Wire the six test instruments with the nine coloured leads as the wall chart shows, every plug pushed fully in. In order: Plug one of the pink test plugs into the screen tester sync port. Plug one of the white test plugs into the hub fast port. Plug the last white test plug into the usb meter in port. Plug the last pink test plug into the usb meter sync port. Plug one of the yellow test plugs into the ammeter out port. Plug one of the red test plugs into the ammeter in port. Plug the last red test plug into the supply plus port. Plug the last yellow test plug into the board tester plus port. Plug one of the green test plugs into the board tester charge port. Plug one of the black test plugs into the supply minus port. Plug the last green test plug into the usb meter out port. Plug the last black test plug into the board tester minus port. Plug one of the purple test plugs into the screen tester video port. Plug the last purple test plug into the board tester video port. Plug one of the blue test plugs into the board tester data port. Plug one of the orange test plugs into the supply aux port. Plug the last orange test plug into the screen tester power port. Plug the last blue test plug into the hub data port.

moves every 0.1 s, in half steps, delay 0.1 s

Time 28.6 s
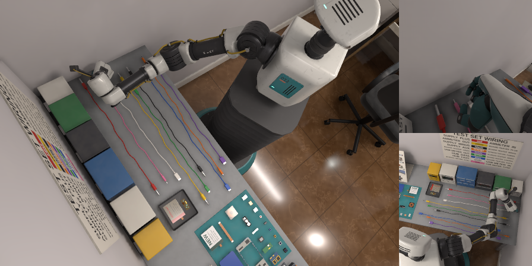C569 R435772396459591511526500597011t517528606i518566607m506543574r490540566l479539560e521725400

hold
R494502494500502500500t500499500
R485510490500506500500
R482514483500508500500
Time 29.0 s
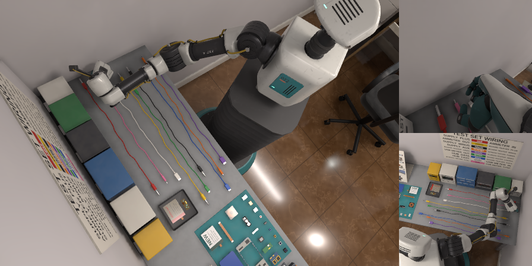C569 R434773396459591511527500596012t517528606i518566607m506543574r490540566l479539560e521725399

R482516483500508500500
R490518488
R500520496
R504520502
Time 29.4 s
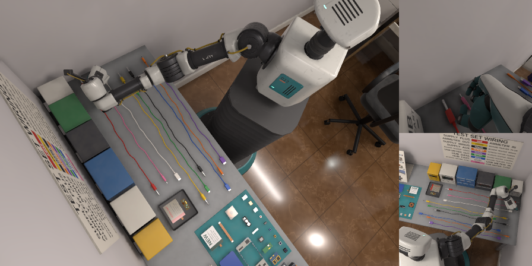C569 R430778393460591513531500595012t517527606i518566607m506543574r490540566l479539560e519724386

R505516503
R504508500
hold
hold
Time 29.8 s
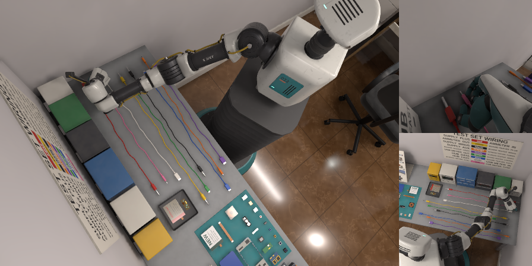C569 R431781393460591513531500595012t517527606i518566607m506543574r490540566l479539560e519724383

R504496502t500505500i500496501
hold
Ri500495500
Rt500502500i501494500
hold
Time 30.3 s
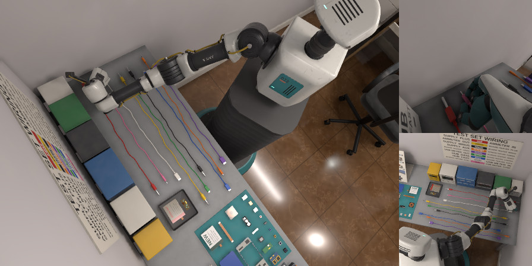C569 R430781393460591513531500595006t518532607i518562608m506543574r490540566l479539560e519724383

Rt500502500i501495500
Rt500502500i500494500
Rt500503500
Rt500503500i501495500
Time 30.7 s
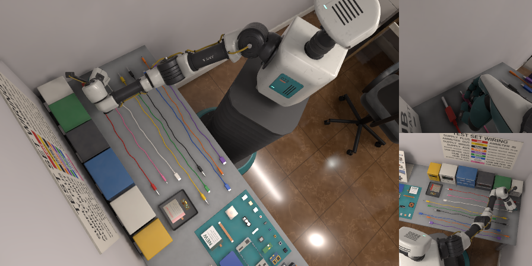C569 R430781393460591513531500595000t517534607i519556608m506543574r490540566l479539560e519724383

Rt500503500i501497499
Rt500503500
Rt500504499
Rt500505500
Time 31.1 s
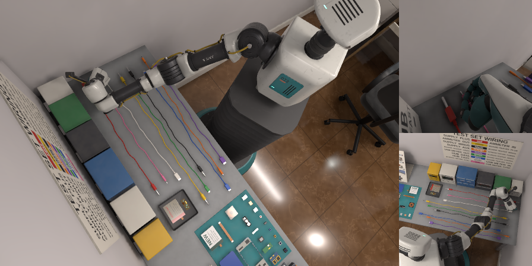C569 R430781393460591513531500595000t517538607i520552608m506543574r490540566l479539560e519724383

Rt500505500
Rt500501499i500497499m500500499r500500499l500500499
Rt500501498i500496498m500500497r500500497l501500498
Rl501500497
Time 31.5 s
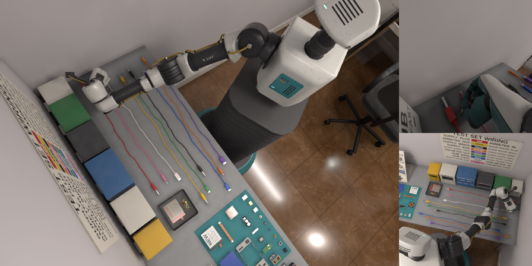C569 R430781393460591513531500595000t517540607i519552608m506543574r490540565l478539559e519724383

Rt501503498m500500497r500500497
R504494502t501503499m500500497r500501498l500501498
Rr500501498
Rl500501499
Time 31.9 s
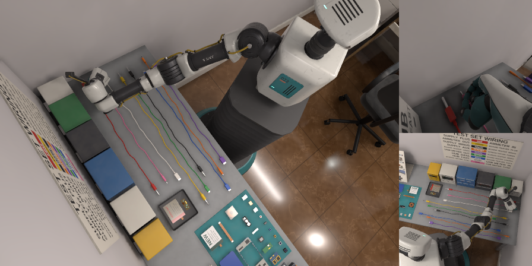C569 R430781393460591513531500595000t517540606i519551608m506543570r490541562l479540556e519724383

Rl500500499
Rt500502499i500498499
hold
R504494502m500501499
R504490502i501499499
Rt500500499i500500499
Rt500495500i499506500m500500502r500500502l500500502
Rt500490501i498513500m500499505r499500503l500500503
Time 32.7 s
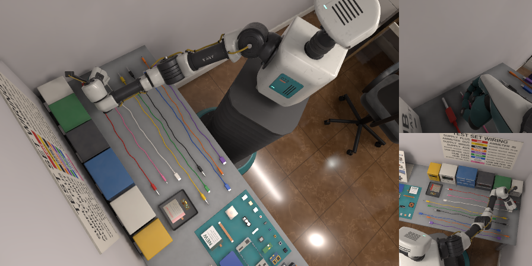C569 R430780393460591513531500595000t517540606i520551608m506544568r490541561l479540555e519724383

Rt500489500i498514500r499501503
Rm500499503r500500502l500500502
Rm500500502r500500502
R506488501t500499500
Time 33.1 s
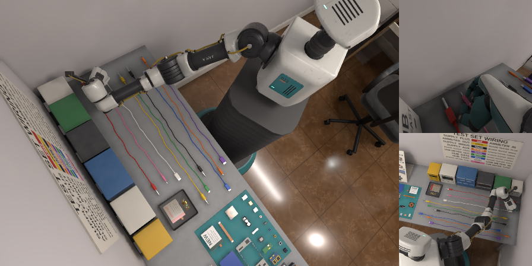C569 R430780393460591513531500595010t517529606i517566608m506543573r490541564l478540558e519724383

R509476500r500499501
R518464496i500499500l501499501
R536458492t500501500
R539464491
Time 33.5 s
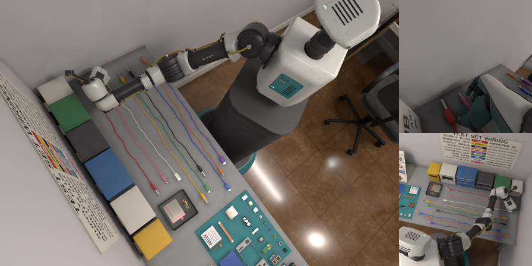C569 R431777393460591513531500595012t517528606i517567608m506543574r490540566l478539559e520725387

R525478495
R510490498
hold
hold
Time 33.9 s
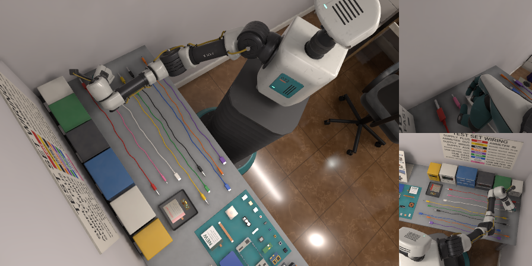C569 R436773392460591513531500595011t517528606i517566608m506543574r490540566l479539560e521726394

hold
hold
R491506504t500499500i500501500
R480518507
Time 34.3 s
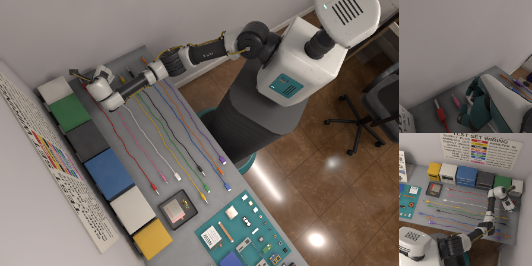C569 R436773392460591513531500595011t517528606i517566608m506543574r490540566l479539560e521726394

R475524509499500502500
R476524510t500499500
R486524506
R496522503
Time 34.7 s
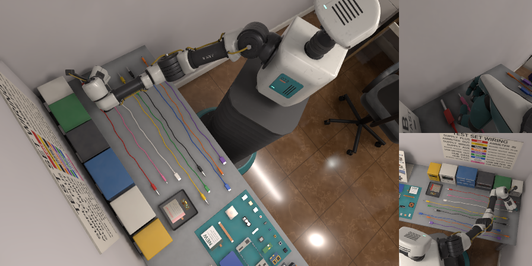C569 R431778393460591513531500595012t517527606i517567608m506543574r490540566l479539560e520725387

R504520500
R506518501
hold
R504500502
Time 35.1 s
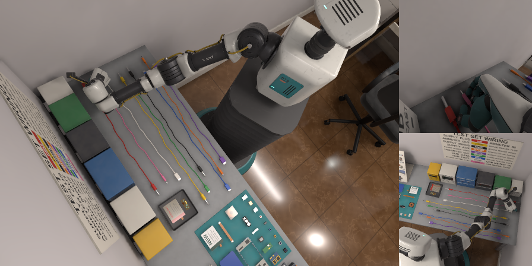C569 R430783393459591513531500595013t517527606i517567608m506543574r490540566l479539560e519724383

hold
R504496500t500505500i500495500
hold
Ri500495500
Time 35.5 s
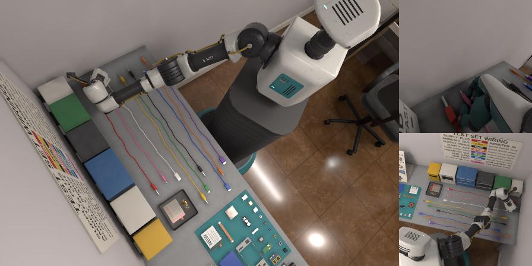C569 R430783393459590513531500595009t517529606i518564608m506543574r490540566l479539560e519724382

Ri501495500
Rt500501500i500495500
Rt501502500i501495500
Rt500503500i500495500
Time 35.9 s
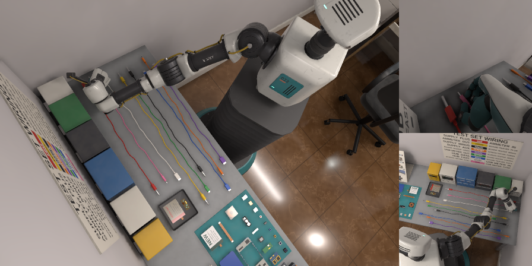C569 R430783393459591513531500595003t517533606i518559608m506543574r490540566l479539560e519724382

Rt500504500i501495500
Rt500501499i500498499
Rt501505496i501495496m500500497r500501498l500501498
Rt502509494i502492494r500500497l501500497
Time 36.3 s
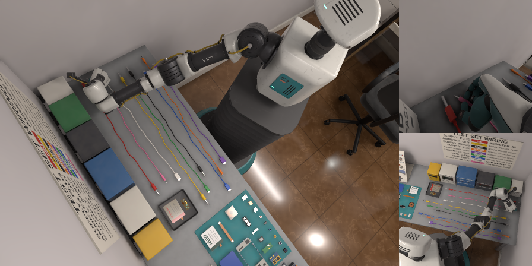C569 R430783393459591513531500595000t517534607i519555608m506543574r490540566l479539560e519724382

Rm500500497r500500497l501500497
Rt501508497i501493497m500500497r500500497l501500497
Rm500500497r500500497
Rm500500497r500500497l500500498
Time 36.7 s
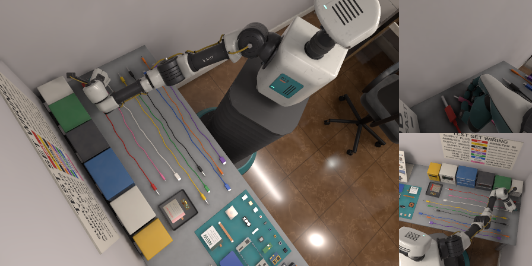C569 R430783393459591513531500595000t518535606i519555608m507543570r490540562l479539556e519724382

Ri501493496m500500497r500500497l500500498
hold
Rt501508496m500500497r500501497l500501498
hold
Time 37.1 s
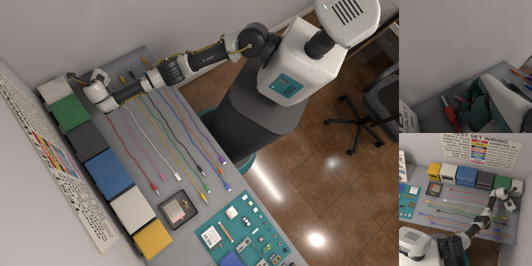C569 R430783393459590513531500595000t518535606i519555608m507543566r490540559l479540553e519724382

Rt501506497i501495497m500501497l500501498
R504490500t501505497i501496497r500501499l500501499
R509460496l500501499
R516428486m500501499r500501499
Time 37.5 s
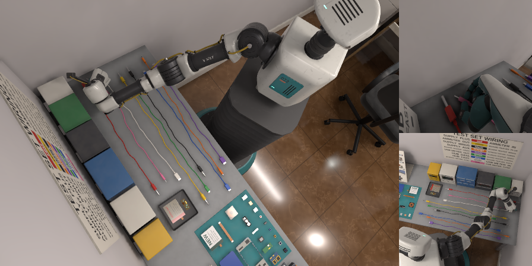C569 R431783393459591513531501595000t518535606i519555608m507544563r490541557l478541551e519724382

R526416473500490500500i501495497r499501499
R536426463500482500500t501506497i501494497r499501499
R543448453500472500500t501508496i501493496
R546470448501464498500t501509496i502492496
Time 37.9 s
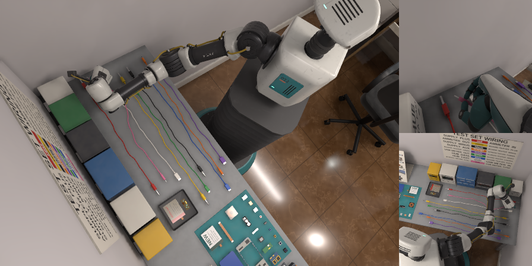C569 R435769387458590509523501597000t518535606i519555608m507545562r490542556l478541551e521726394

R550490445501460498500t501510495i502491495r500501500
R550496445500458500500t501511494i502490494
R548498444500458500500
R546496443500458500500t501512494i500489493
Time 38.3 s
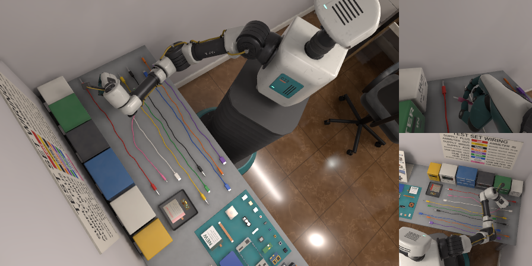C569 R445767376457590498496500600000t518535606i522555608m507545562r490543556l478541551e526730403

R545496445500460500500t501510495i498491494
R545496445500458500500t501506497i498493496
R548498444500458500500t501505497i499494497
R546498443500458500500i501495497
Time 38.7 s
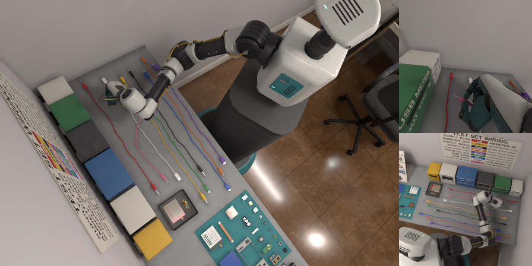C569 R453766364459590487468499595000t518535607i519555608m507545562r490543556l478541551e532734408

R546502443500458500500t501506497
R546504443500458500500
R544508447498462499500
R541510449498466499500
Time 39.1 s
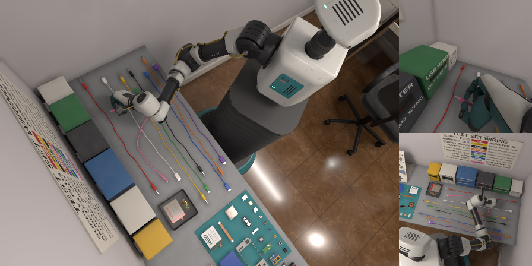C569 R463768353465590476442499582000t517535607i519555608m507545562r490543556l478541551e539739409

R531508464500476500500
R517502482
hold
hold
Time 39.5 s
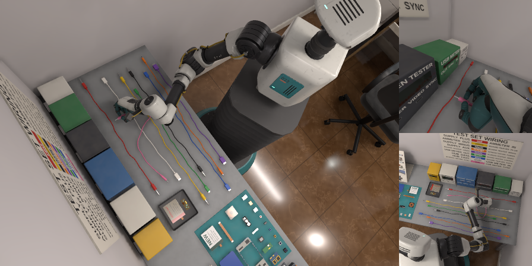C569 R468769347469591471432500573000t517535607i519555608m507545562r490543556l478541551e544742408

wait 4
R501498498
R499500497
hold
hold
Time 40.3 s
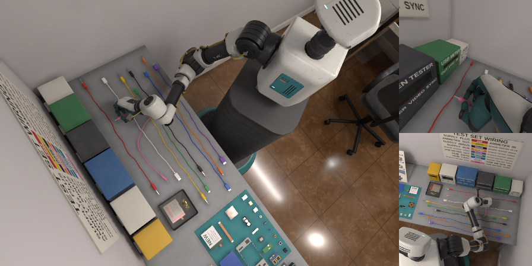C569 R467769346469590471432500573000t517535607i519555608m507545562r490543556l478541551e544742407

hold
R485504490500504500500
R466512479500510500500
R459516471500512500500
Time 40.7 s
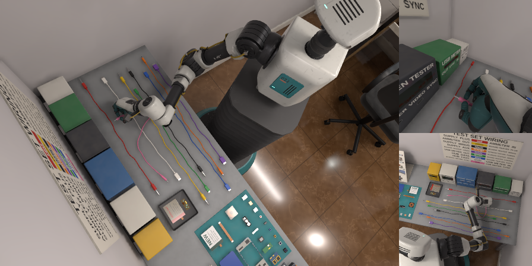C569 R465770345468590471433500574000t517535607i519555608m507545562r490543556l478541551e544743406

R461514472500512500500t502507497
R466512475t502508496i501493496
R471508478t502506497i501495497
R478502481t501507497i501494497
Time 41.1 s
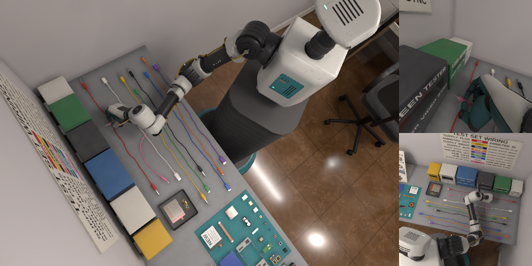C569 R457774340467591474438500578000t518535607i519555608m507545562r490543556l478541551e542744393

R482498486t501506497i501495497
R488496489
R491496491
R494496494
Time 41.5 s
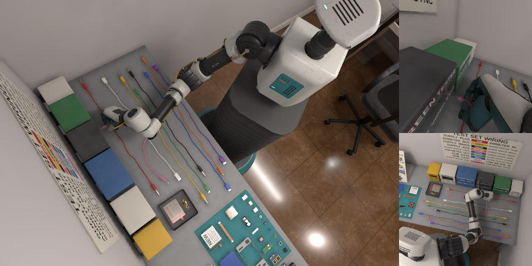C569 R453774337467591474438500578000t518535607i519555608m507545562r490543556l478541551e541743388

R496494495
hold
hold
hold
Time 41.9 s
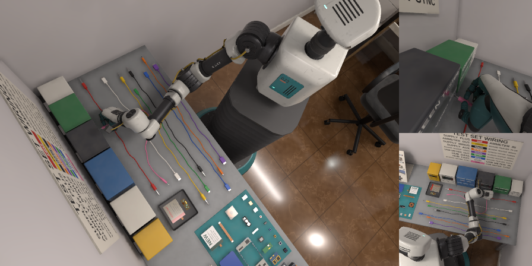C569 R452774336467591474438500578000t518535607i519555608m507545562r490543556l478541551e540743386

hold
hold
hold
R504496502
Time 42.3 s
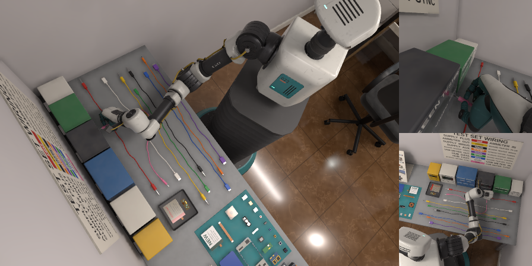C569 R452774336467591474438500578000t518535607i519555608m507545562r490543556l478541551e540743386

hold
hold
hold
R498492499t501508496i501493496m500500501
R496488495t501509495i502492496
